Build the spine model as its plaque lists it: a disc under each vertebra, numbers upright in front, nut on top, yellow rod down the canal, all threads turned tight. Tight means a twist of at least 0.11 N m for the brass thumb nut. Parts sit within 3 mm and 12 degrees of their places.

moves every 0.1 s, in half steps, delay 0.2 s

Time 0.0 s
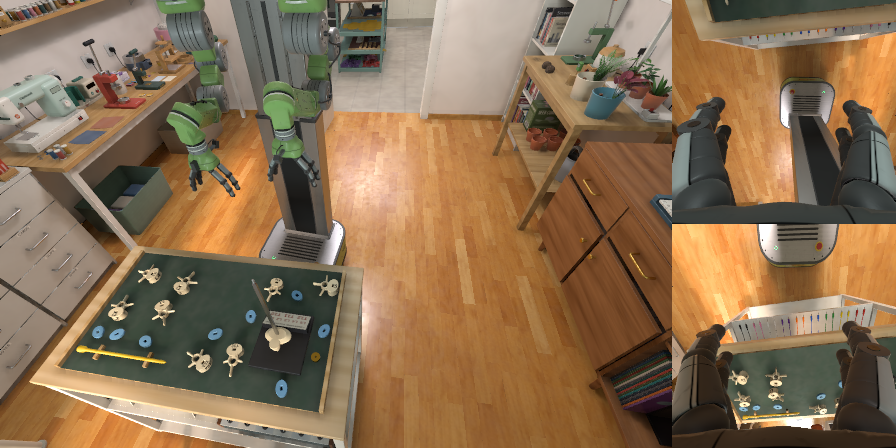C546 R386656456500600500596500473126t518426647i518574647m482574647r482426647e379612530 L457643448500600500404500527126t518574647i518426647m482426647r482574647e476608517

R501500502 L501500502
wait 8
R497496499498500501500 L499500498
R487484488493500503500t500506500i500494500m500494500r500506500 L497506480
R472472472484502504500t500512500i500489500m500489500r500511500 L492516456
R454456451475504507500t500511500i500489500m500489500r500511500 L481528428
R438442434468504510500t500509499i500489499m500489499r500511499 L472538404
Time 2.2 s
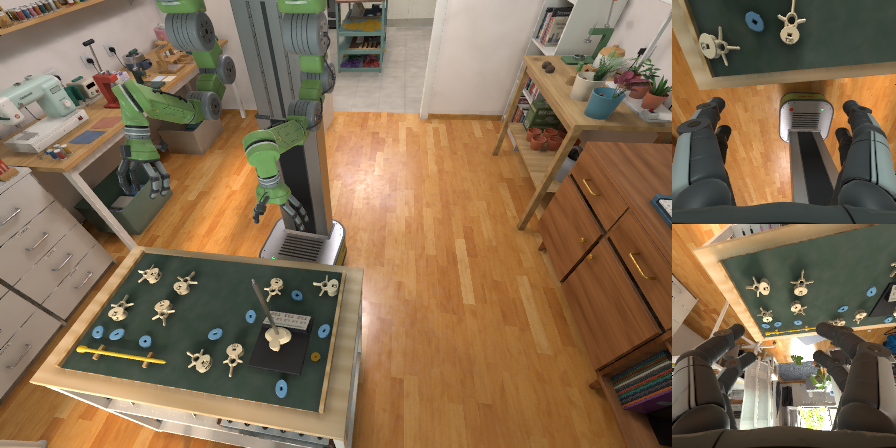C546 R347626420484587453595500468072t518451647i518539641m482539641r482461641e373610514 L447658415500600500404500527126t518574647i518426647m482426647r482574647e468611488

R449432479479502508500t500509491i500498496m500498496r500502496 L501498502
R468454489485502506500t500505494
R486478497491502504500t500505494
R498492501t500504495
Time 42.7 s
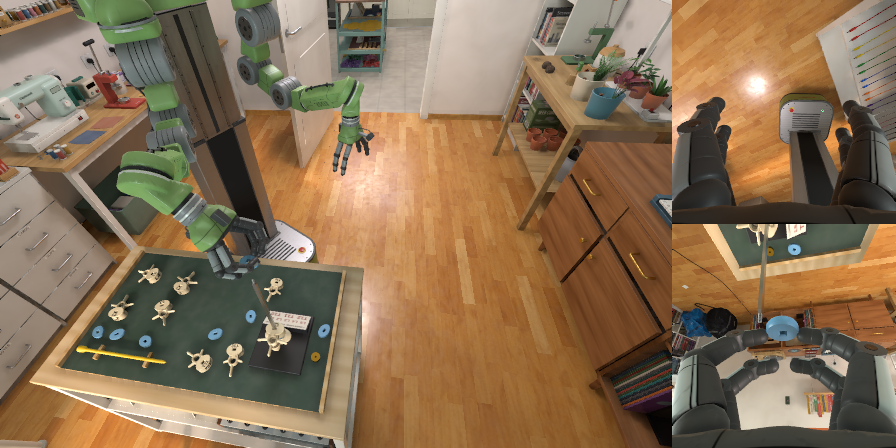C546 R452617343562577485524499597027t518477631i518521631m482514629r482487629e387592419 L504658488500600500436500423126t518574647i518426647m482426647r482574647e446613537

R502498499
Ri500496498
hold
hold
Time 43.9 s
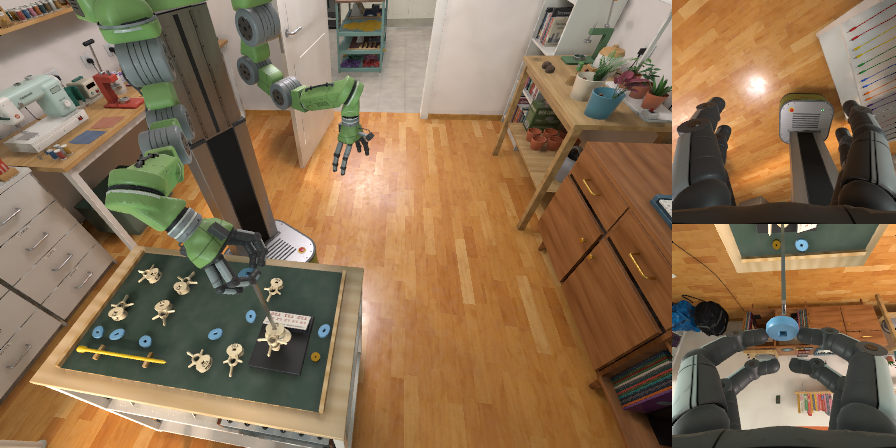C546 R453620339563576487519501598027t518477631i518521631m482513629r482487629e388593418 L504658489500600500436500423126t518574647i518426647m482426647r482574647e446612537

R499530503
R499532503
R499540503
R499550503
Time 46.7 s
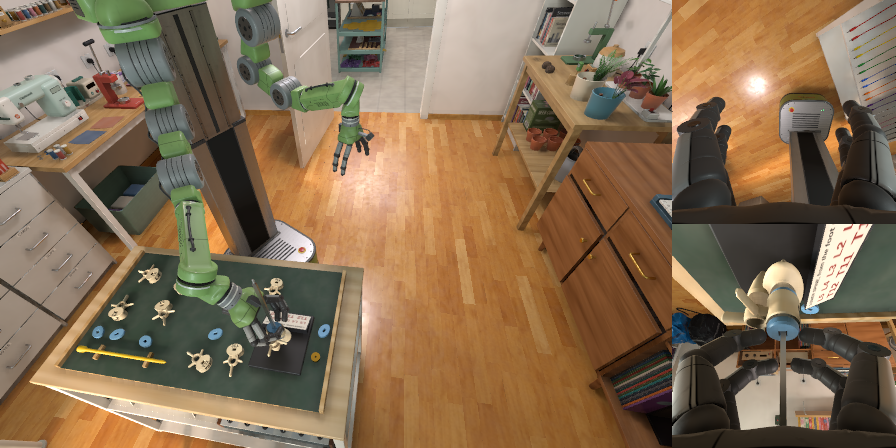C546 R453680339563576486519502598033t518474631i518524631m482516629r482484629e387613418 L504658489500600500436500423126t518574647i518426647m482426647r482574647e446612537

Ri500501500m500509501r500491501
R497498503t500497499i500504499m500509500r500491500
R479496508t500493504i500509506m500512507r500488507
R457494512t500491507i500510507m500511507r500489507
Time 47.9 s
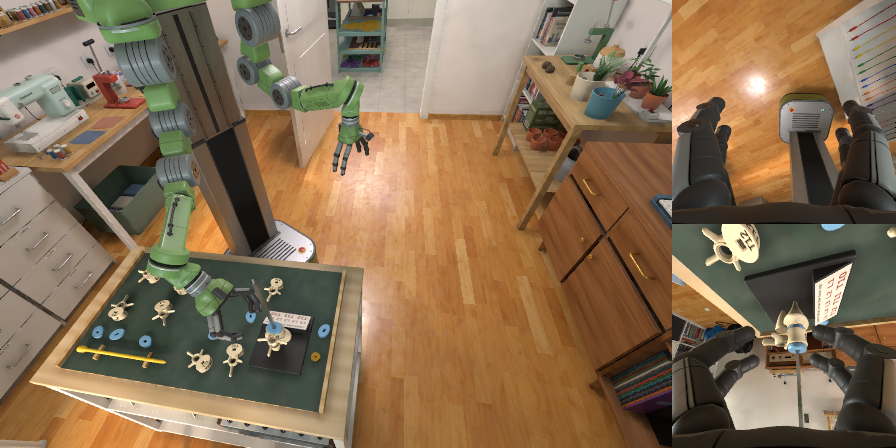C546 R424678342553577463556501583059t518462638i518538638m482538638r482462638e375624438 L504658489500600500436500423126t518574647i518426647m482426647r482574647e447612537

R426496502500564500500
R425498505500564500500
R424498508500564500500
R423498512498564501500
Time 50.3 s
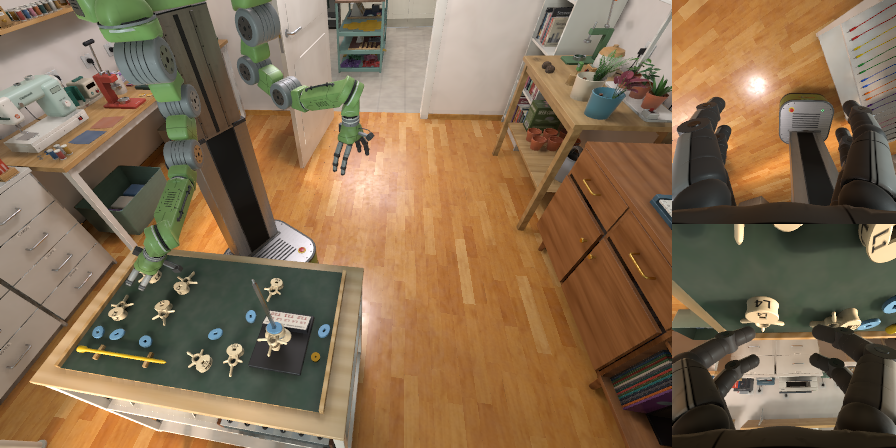C546 R327694400439577519470500404059t518463638i518538638m482538638r482462638e367628463 L504658489500600500436500423126t518574647i518426647m482426647r482574647e447612537

R479526529500530500500
R489526517500516500500
R496514506
R501504502
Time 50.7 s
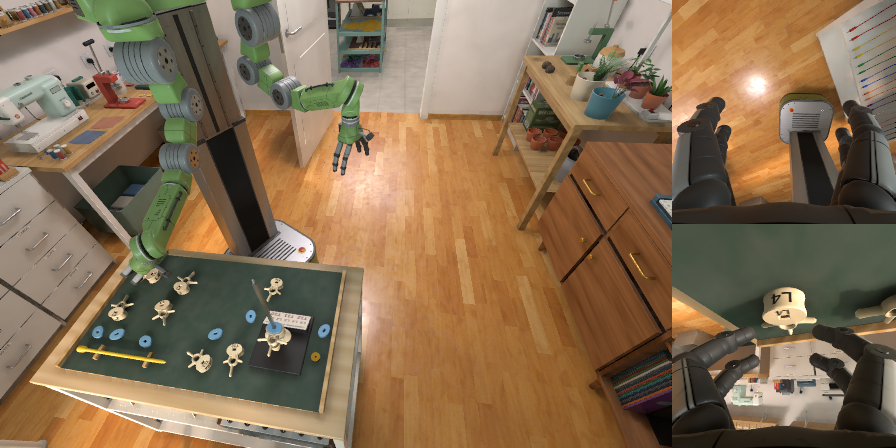C546 R323699405443577530453500412059t518463638i518538638m482538638r482462638e366628460 L504658489500600500436500423126t518574647i518426647m482426647r482574647e447612537

hold
hold
hold
hold
hold
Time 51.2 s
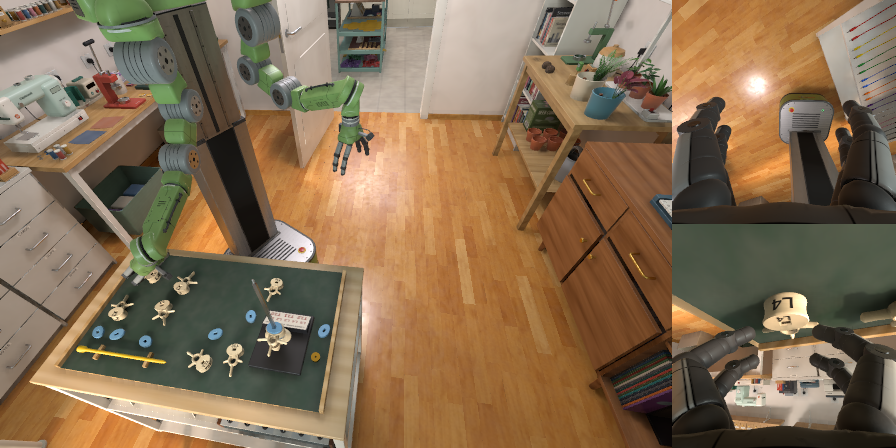C546 R324700405443577530453500412059t518463638i518538638m482538638r482462638e366628459 L504658489500600500436500423126t518574647i518426647m482426647r482574647e447612537

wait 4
R499518498t500504496i500494493m500494493r500506493
R499534498t500511493i500489493m500489493r500511493
R499530498t500507498i500498500m500498500r500502500
R500518500t500502500i500497501m500497501r500503501
R499508503t500500501i500496501m500497501r500503501
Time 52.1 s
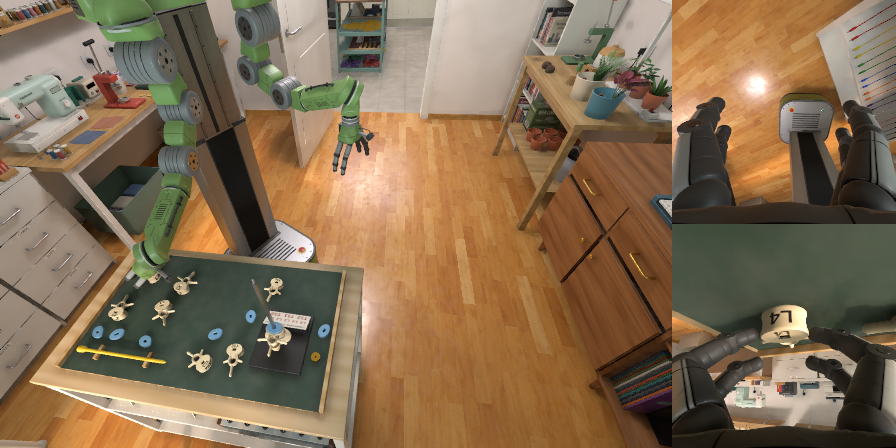C546 R324705404443576531453500412046t518470634i518532634m482531634r482469634e365629457 L504658489500600500436500423126t518574647i518426647m482426647r482574647e447612537

R499502503i500494498
Rt500502499r500503498
Rt500503498i500497498m500498498r500502498
hold
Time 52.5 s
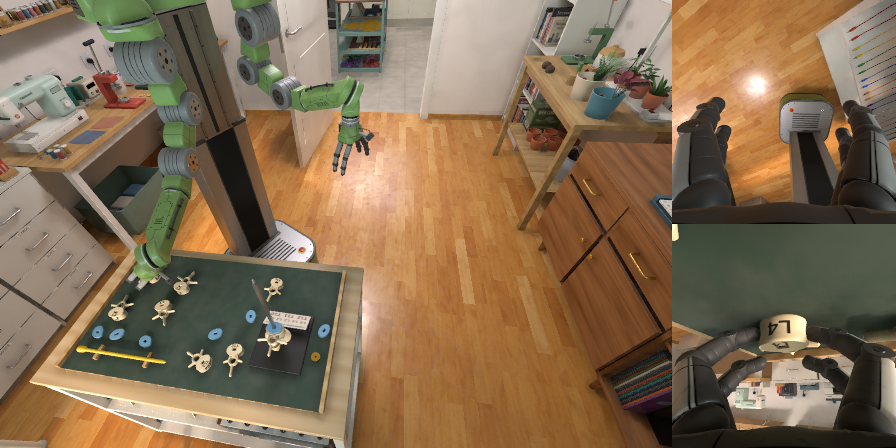C546 R324706405443577530453500412044t518469634i518529634m482527634r482473633e365630457 L504658489500600500436500423126t518574647i518426647m482426647r482574647e447612537

Rt500506495i500494495m500495495r500504496
Rm500496496
Rr500503497
R499496503t500504498
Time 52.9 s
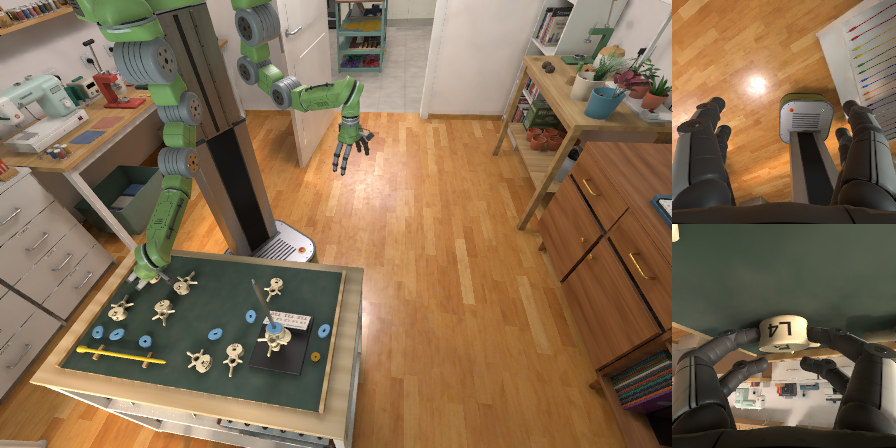C546 R324706404443577530453500412043t518470631i518529631m482524630r482476630e365630457 L504658489500600500436500423126t518574647i518426647m482426647r482574647e447612537

R499482503
R504464500500498500500
R521446492500494500500
R540434483500488500500
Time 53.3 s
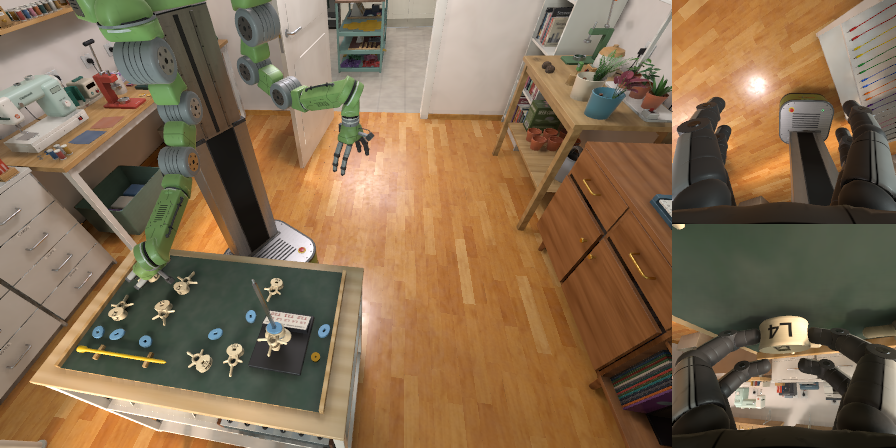C546 R324702404443577530453500412043t518471631i518530631m482523629r482477629e366629458 L504658489500600500436500423126t518574647i518426647m482426647r482574647e447612537

R563426470500478500500
R581424461502472499500
R591426457502470499500
R592426454500468500500
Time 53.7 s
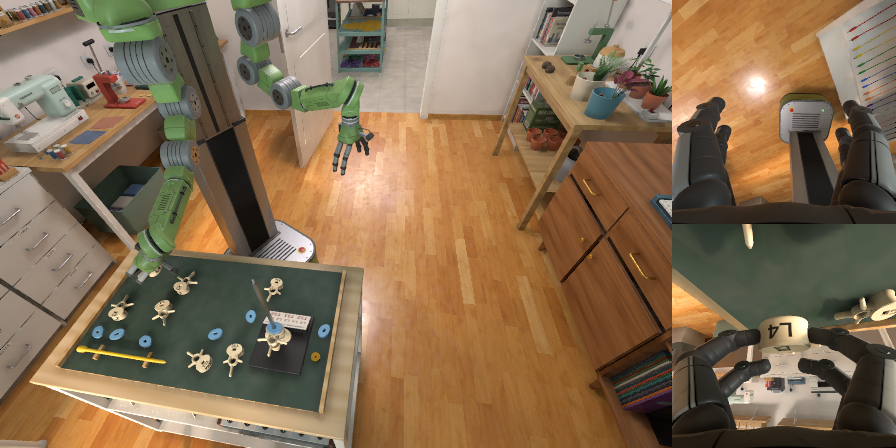C546 R339685396439577519470500405043t518470631i518530631m482523629r482477629e368625460 L504658489500600500436500423126t518574647i518426647m482426647r482574647e447612537

R591428453500466500500
R590428451502466499500
R590428449502466499500
R592426448500466500500
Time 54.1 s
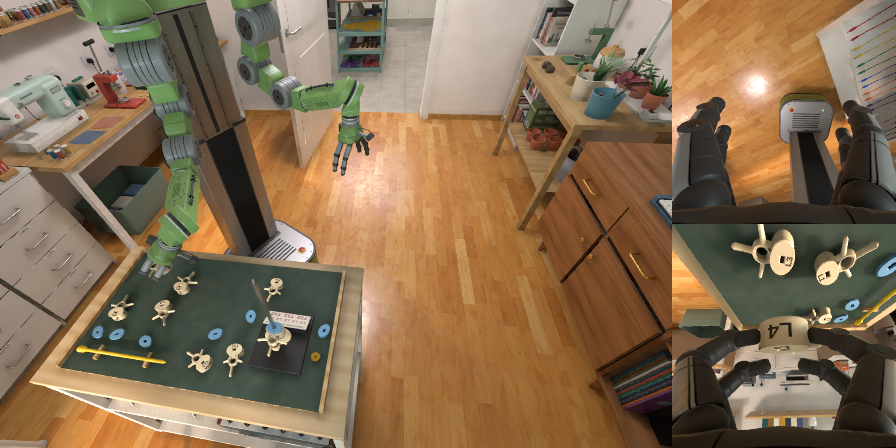C546 R357671387436577505492500400043t518470631i518530631m482523629r482477629e373620457 L504658489500600500436500423126t518574647i518426647m482426647r482574647e447612537

R590426449500466500500
R587426448500464500500
R587426448499464498500
R586426450499464498500
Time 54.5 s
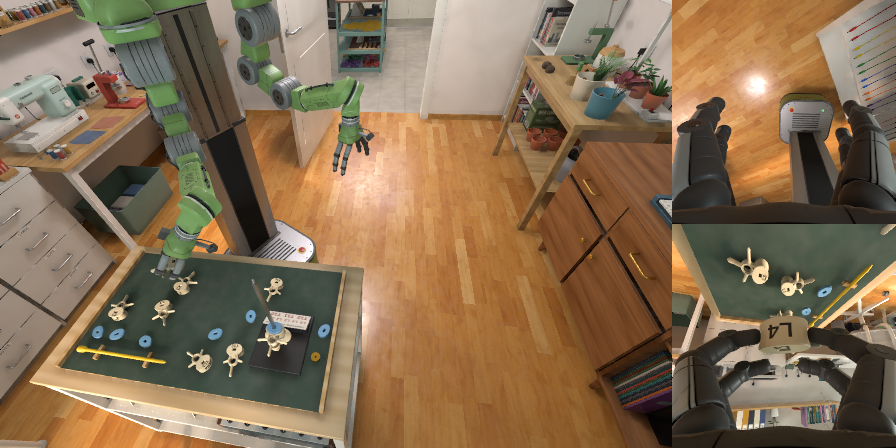C546 R377655374436576488519500402043t518470631i518530631m482523629r482477629e380614450 L504658489500600500436500423126t518574647i518426647m482426647r482574647e447612537

R586426450500462500500
R587424448500462500500
R586426446499462498500e545476461 Le502498499
R586428446499462498500
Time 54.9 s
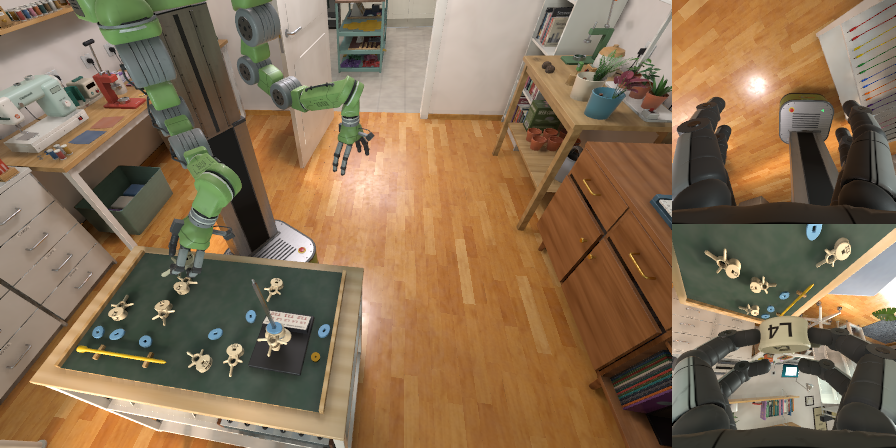C546 R397639362442576471546501411043t518470631i518530631m482523629r482477629e390608442 L504658489500600500436500423126t518574647i518426647m482426647r482574647e447613537

R587428448499460498500
R589430447497460499500
R593438446497458499500
R597446446499458498500
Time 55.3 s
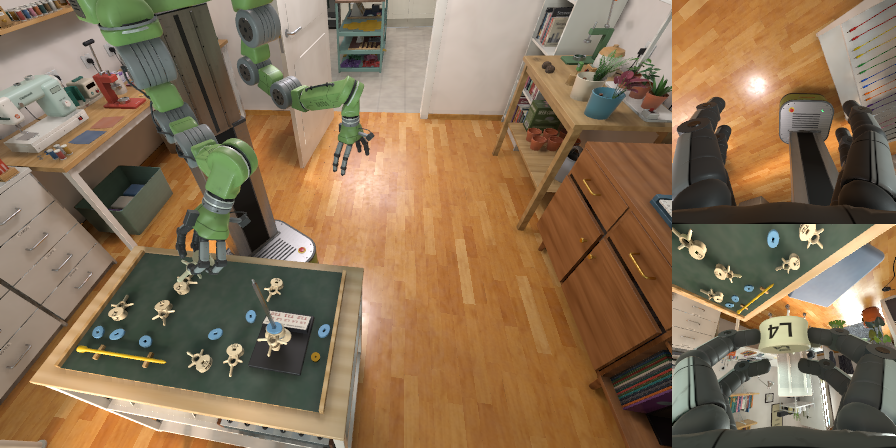C546 R419622348455577454572501431043t518471631i518530631m482523629r482477629e400601434 L504658489500600500436500423126t518574647i518426647m482426647r482574647e446612537

R597464452499460498500
R593482458499464498500
R572496470497474499500
R547504482497482499500
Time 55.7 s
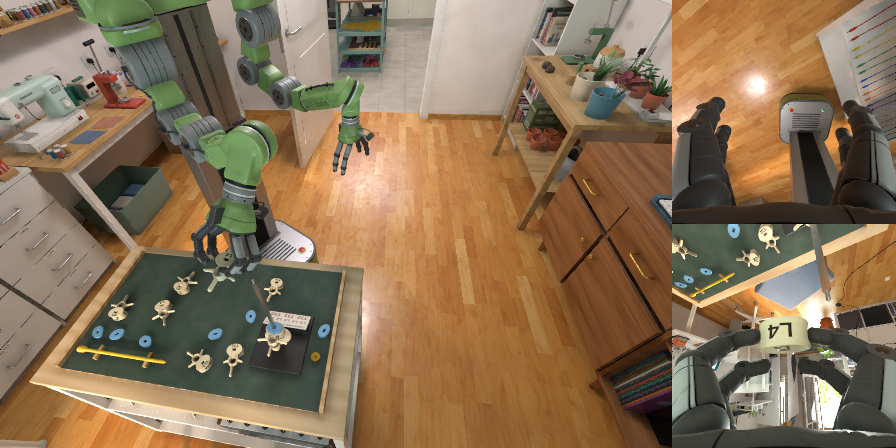C546 R439615338468577445587501451043t518471631i518530631m482523629r482477629e410592427 L504658489500600500436500423126t518574647i518426647m482426647r482574647e446612537

R521506494
hold
R497500503
hold
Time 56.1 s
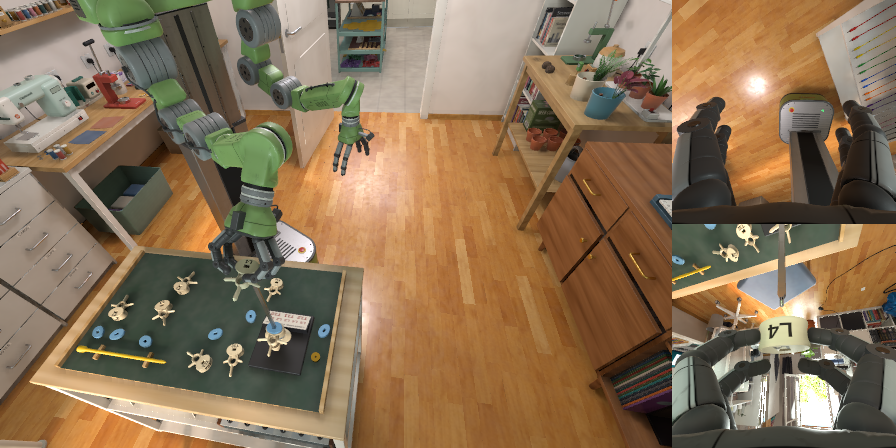C546 R446616335473576442591501458043t518470631i518529631m482523629r482477629e412591426 L504658489500600500436500423126t518574647i518426647m482426647r482574647e446612537

hold
hold
hold
hold
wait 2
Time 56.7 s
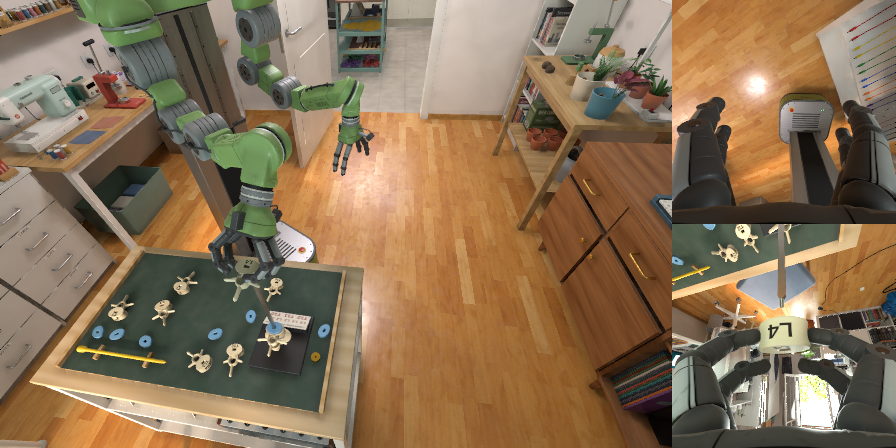C546 R445616335473576442591500458043t518470631i518529631m482523629r482477629e412591426 L504658489500600500436500423126t518574647i518426647m482426647r482574647e446612537

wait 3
R497508503496496500500
R497518503492492501500
R497524503492494501500
R497526503494496500500
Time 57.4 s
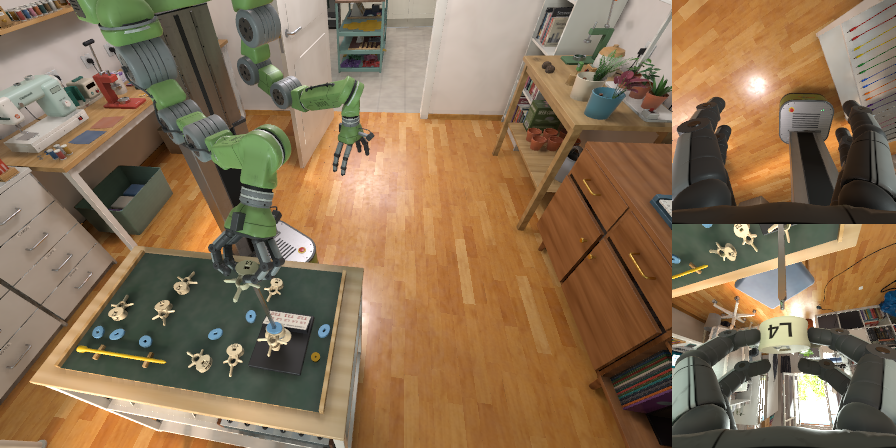C546 R445619335475575439592499461043t518470631i518529631m482523629r482477629e411594428 L504658489500600500436500423126t518574647i518426647m482426647r482574647e446612537

R499530503
R499532503
R499536503
R499542503
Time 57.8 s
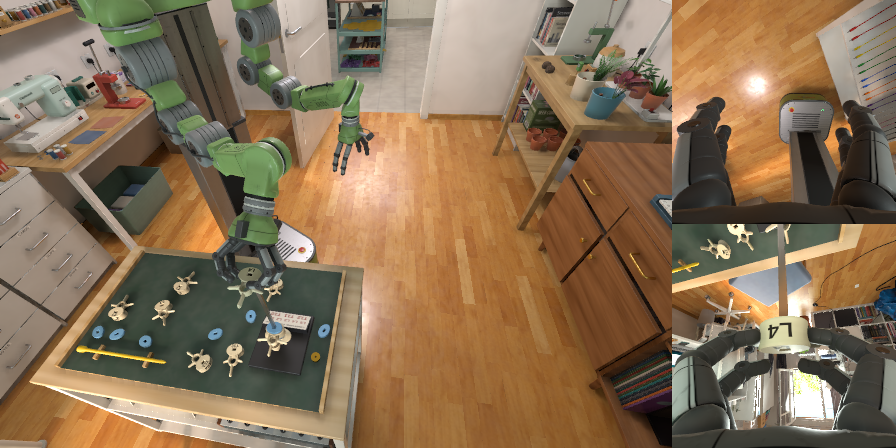C546 R445625335476573436593499463043t518470631i518530631m482523629r482477629e409599430 L504658489500600500436500423126t518574647i518426647m482426647r482574647e446612537

R499554503
R497566503
R497574503
R499574503
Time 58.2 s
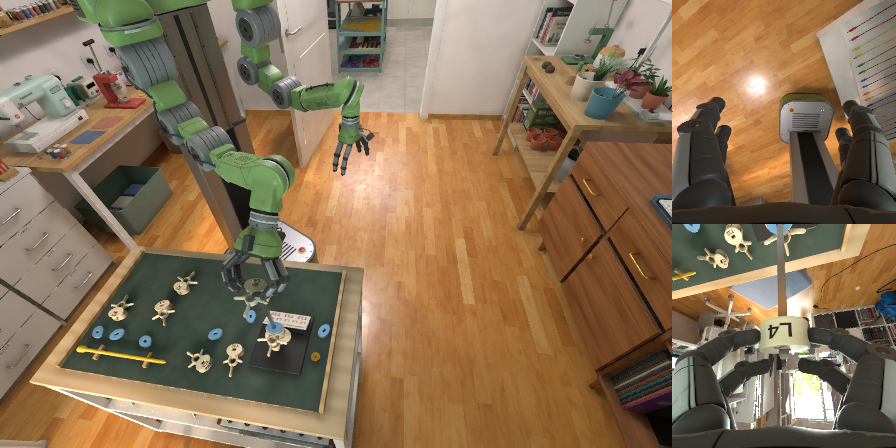C546 R445637335475573436593499463043t518471631i518530631m482523629r482477629e408604431 L504658489500600500436500423126t518574647i518426647m482426647r482574647e446612537

R499574503
R499572503
R499572503
R499572503
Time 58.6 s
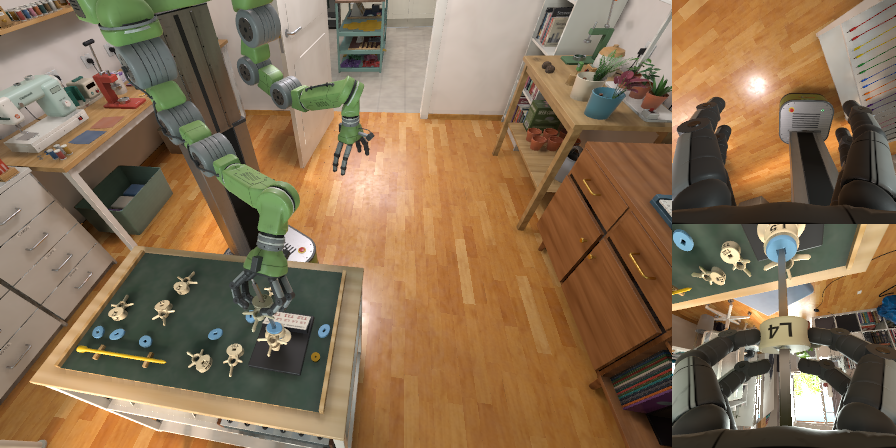C546 R445654335475573436593499462043t518471631i518530631m482523629r482477629e408609432 L504658489500600500436500423126t518574647i518426647m482426647r482574647e446612537

R497572503
R497570503
R499560503
R499544503
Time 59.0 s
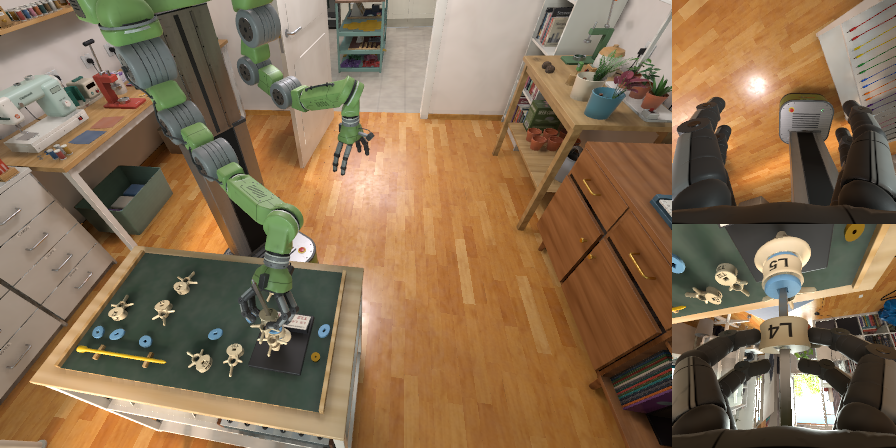C546 R445671335475573436593499462043t518471630i518530631m482523629r482477629e408612431 L504658489500600500436500423126t518574647i518426647m482426647r482574647e446612537

R497524503
hold
hold
hold
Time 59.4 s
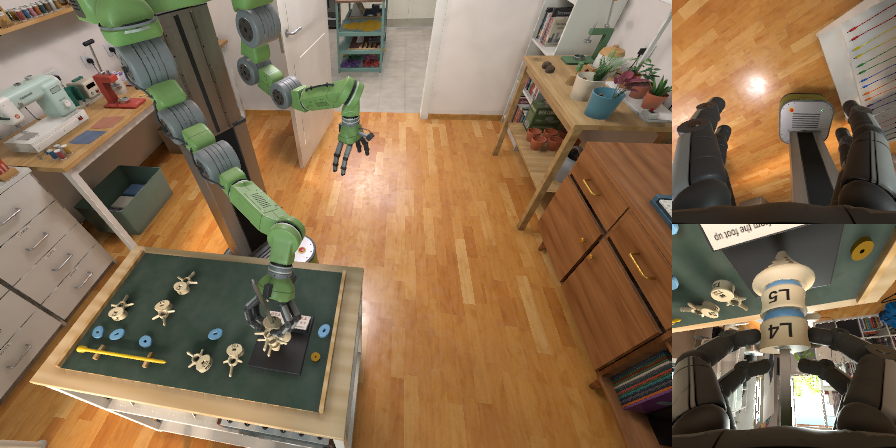C546 R445677335475573436593499463043t518471630i518530631m482523629r482477629e409613430 L504658489500600500436500423126t518574647i518426647m482426647r482574647e446612537

R499498503t500503499i500495499
R499500503t500501500i500498500
Rt500499500i500501500m500501500r500499500
Rt500499500i500501500m500502500r500498500
Rt500498500i500502500m500503500r500497500
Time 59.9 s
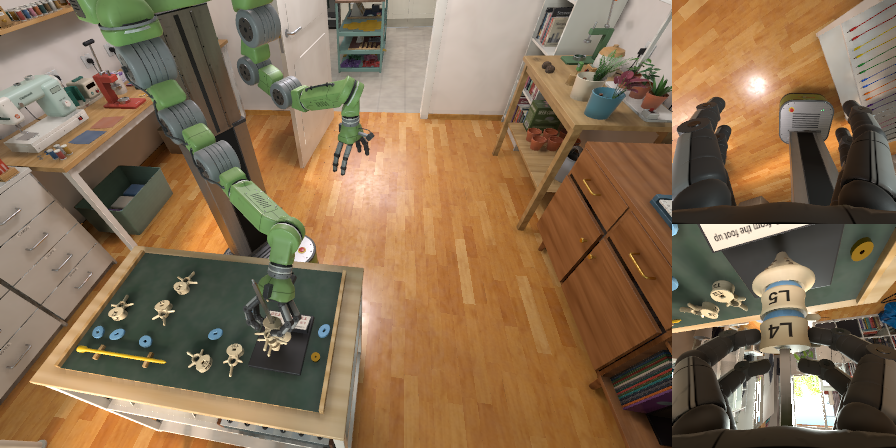C546 R445677335475573436593499463045t518470631i518531631m482523629r482476629e409612430 L504658489500600500436500423126t518574647i518426647m482426647r482574647e446612537

Rt500497500i500502501m500503500r500497500
Rt500495502i500506506m500508503r500492503
R500498504t500497502i500504505m500508504r500492504
R506496521i500501502m500507504r500493504
R513494540i500498498
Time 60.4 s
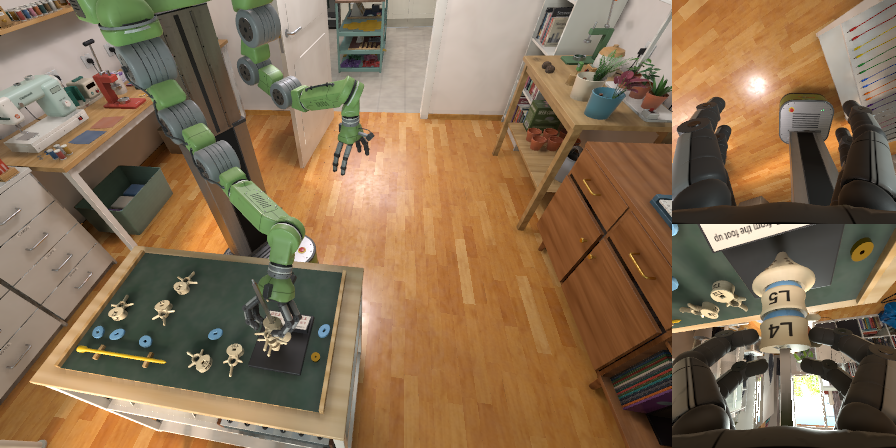C546 R445677335475573436593499463055t518465632i518536636m482530631r482470631e409613430 L504658489500600500436500423126t518574647i518426647m482426647r482574647e446612537

R517492551t500501500m500502501
R516492558
R500494562500502500500t500500501
R479498562500506500500
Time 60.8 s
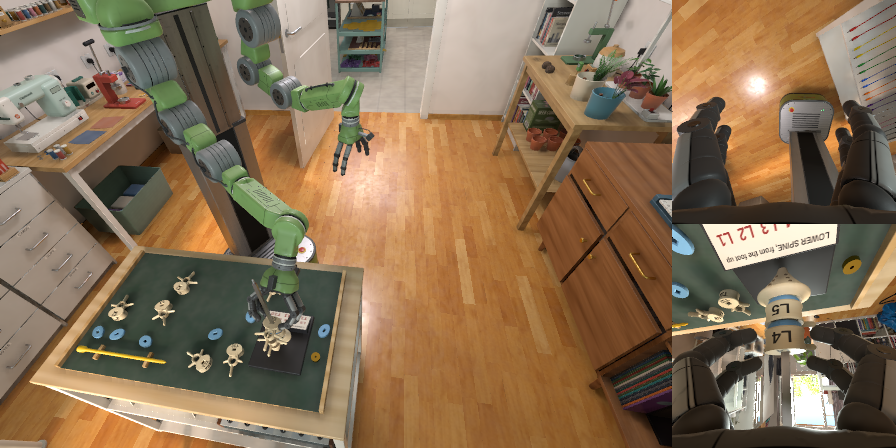C546 R448676344476573436593498463052t518466633i518534634m482533633r482466633e408616437 L504658489500600500436500423126t518574647i518426647m482426647r482574647e446612537

R444506555500514500500
R411512547503522501500
R389520523504530500500
R384528499504536499500
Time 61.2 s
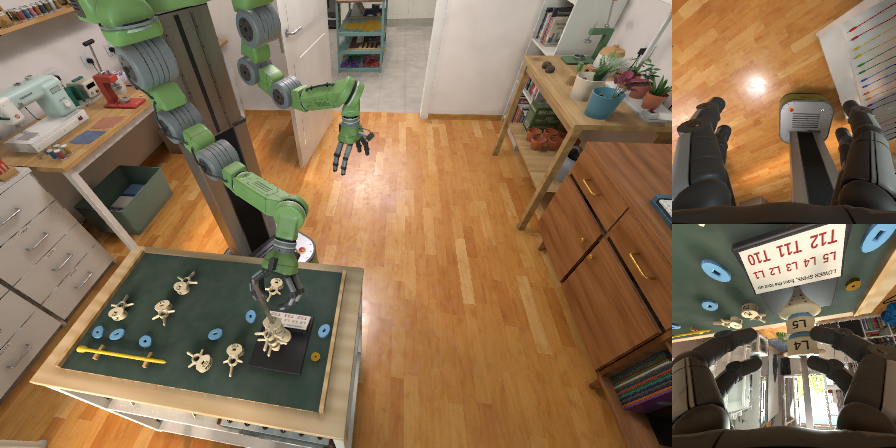C546 R441677357471573438590498456052t518466634i518534634m482534633r482466633e399623447 L505658489500600500436500423126t518574647i518426647m482426647r482574647e446612537

R386536477502540499500
R391544462503540501500
R398550456504538499500
R403554458504536499500
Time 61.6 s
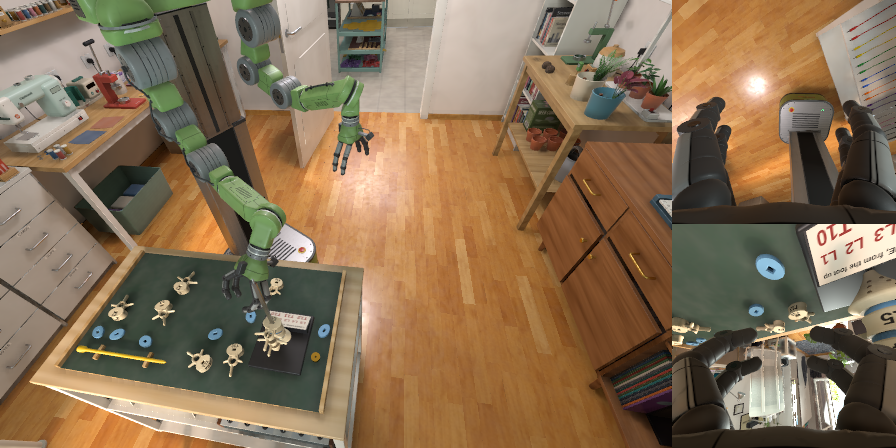C546 R416684355457575450575499434052t518466634i518534634m482534633r482466633e393624443 L504658489500600500436500423126t518574647i518426647m482426647r482574647e447612537

R413558469502528499500
R428558478500520500500
R458550490499510498500
R484538497499504498500
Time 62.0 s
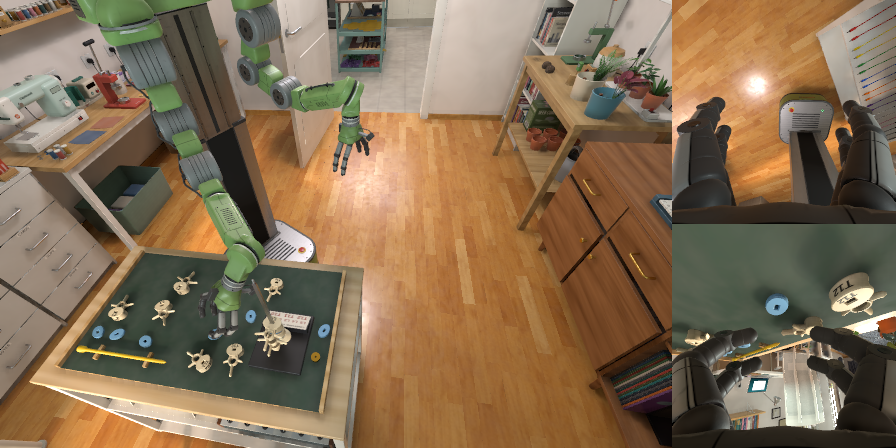C546 R395697347447576464557500418052t518466634i518534634m482534633r482466633e391623432 L504658488500600500436500423126t518574647i518426647m482426647r482574647e446612537

R496520501
hold
R501498504
hold
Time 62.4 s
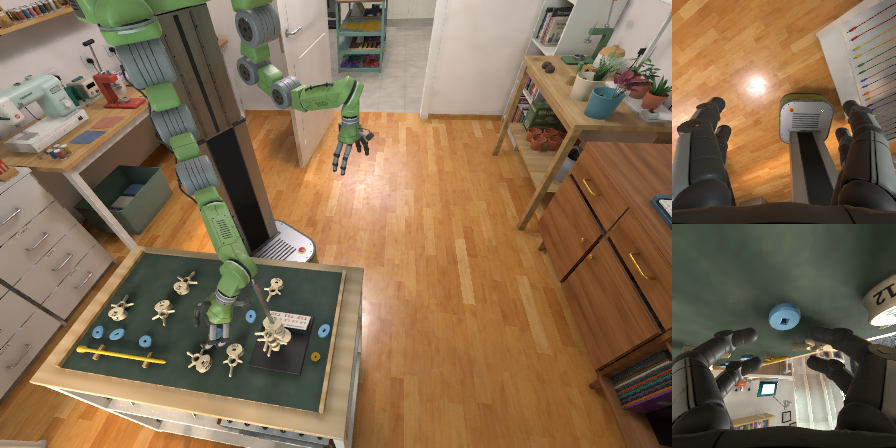C546 R391704346446577465554500416052t518466634i518534634m482534633r482466633e392622429 L504658489500600500436500423126t518574647i518426647m482426647r482574647e446612537

hold
hold
hold
hold
hold
